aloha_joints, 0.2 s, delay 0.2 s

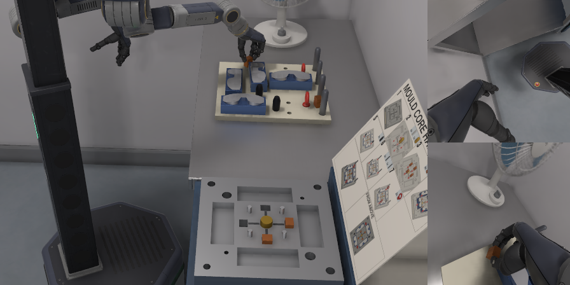R joints -65 57 79 59 -51 -45 -9, 575 85 54, 0 0 -100, 97 23 0, 19, tips 14 28 124, 24 62 126, 7 63 125, -10 40 64, -21 39 58. L joints -11 -41 13 135 -1 -100 0, 116 258 63, -67 14 -73, -75 -9 66, 96, tips 15 12 123, 21 -106 124, 4 -106 125, -13 -107 122, -28 -104 102. Torso joints 690. Base. Camera -243 -1524 1087, 31 72 -62, 92 -39 1
[-0.190, -0.715, 0.228, 2.363, -0.016, -1.746, -0.008, 1.00, 0.015, 0.012, 0.123, 0.021, -0.106, 0.124, 0.004, -0.106, 0.125, -0.013, -0.107, 0.122, -0.028, -0.104, 0.102, -1.131, 0.994, 1.372, 1.027, -0.889, -0.790, -0.149, 0.20, 0.014, 0.028, 0.124, 0.024, 0.062, 0.126, 0.007, 0.063, 0.125, -0.010, 0.040, 0.064, -0.021, 0.039, 0.058, 0.690, 0.000, 0.000, 0.000]

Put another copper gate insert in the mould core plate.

[-0.190, -0.718, 0.226, 2.361, -0.017, -1.741, -0.007, 1.00, 0.015, 0.012, 0.123, 0.021, -0.106, 0.124, 0.004, -0.106, 0.125, -0.013, -0.107, 0.122, -0.028, -0.104, 0.102, -1.166, 1.053, 1.368, 1.132, -0.914, -0.882, -0.178, 0.05, 0.016, 0.046, 0.119, 0.022, 0.052, 0.123, 0.006, 0.055, 0.122, -0.010, 0.040, 0.059, -0.020, 0.040, 0.055, 0.690, 0.000, 0.000, 0.000]
